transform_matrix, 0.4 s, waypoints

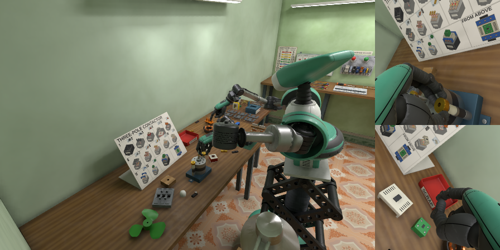R 493 -168 1000, 0 -1 -100, 94 34 0, 0, tips 33 78 94, 29 110 121, 5 40 64, -10 37 58, -22 37 55. L 485 132 917, 4 17 -98, -85 -51 -12, 15, tips 15 -32 124, 25 -62 126, 6 -61 125, -10 -43 56, -22 -42 51. Base. Camera 112 1028 1578, 42 -79 -44, -89 -45 -4
right matrix: -0.342 0.940 0.001 0.493 0.940 0.342 -0.009 -0.168 -0.009 -0.002 -1.000 1.000; gripper: 0.000; thumb: 0.033 0.078 0.094; index: 0.029 0.110 0.121; middle: 0.005 0.040 0.064; ring: -0.010 0.037 0.058; little: -0.022 0.037 0.055
left matrix: 0.519 -0.854 0.039 0.485 -0.846 -0.506 0.168 0.132 -0.124 -0.120 -0.985 0.917; gripper: 0.015; thumb: 0.015 -0.032 0.124; index: 0.025 -0.062 0.126; middle: 0.006 -0.061 0.125; ring: -0.010 -0.043 0.056; little: -0.022 -0.042 0.051
base: 0.000 0.000 0.000

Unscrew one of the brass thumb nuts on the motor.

right matrix: -0.342 0.940 0.000 0.492 0.940 0.342 -0.009 -0.168 -0.008 -0.003 -1.000 0.999
left matrix: 0.992 -0.117 0.042 0.485 -0.123 -0.976 0.181 0.132 0.020 -0.185 -0.983 0.917; gripper: 0.001; thumb: 0.019 -0.046 0.120; index: 0.022 -0.049 0.122; middle: 0.006 -0.053 0.121; ring: -0.010 -0.042 0.056; little: -0.021 -0.041 0.052
